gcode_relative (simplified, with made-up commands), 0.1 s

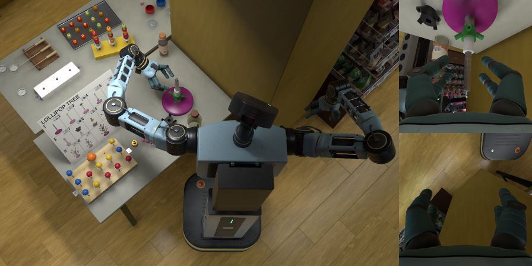R 276 -385 243, 0 0 -100, 0 100 0, 112, tips 19 -66 131, 19 66 131, -19 66 131, -19 -66 131. L 445 300 184, -24 -69 -68, 95 -30 -3, 54, tips 18 35 131, 19 -35 131, -19 -35 131, -19 35 131. Base. Camera -493 187 1897, 37 -2 -93, 1 -100 3

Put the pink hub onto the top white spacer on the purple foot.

T2 G91 G1 X-22.8 Y11.7 Z-6.7 A0.0 B0.0 C0.0 S55.1
